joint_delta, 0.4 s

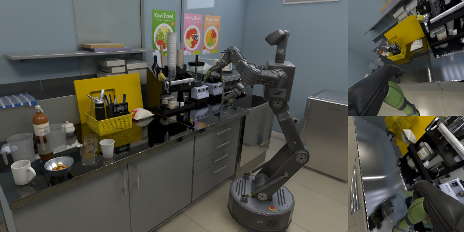R joints 49 77 -86 126 20 -49 64, 379 -295 57, 2 -9 -100, 98 21 0, 70, tips 15 -12 123, 15 104 124, 6 43 74, -10 40 66, -22 39 60. L joints 108 62 -78 125 80 -91 62, 427 227 391, 0 0 -100, -100 0 0, 96, tips 15 12 123, 21 -106 124, 4 -106 125, -13 -107 122, -28 -104 102. Torso joints 479. Base. Camera 194 1834 707, 29 -90 -33, -95 -31 2

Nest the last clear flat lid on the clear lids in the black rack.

R482487497483474509516501t500500500i500502500m500501499r500500500l500500499 B500500500
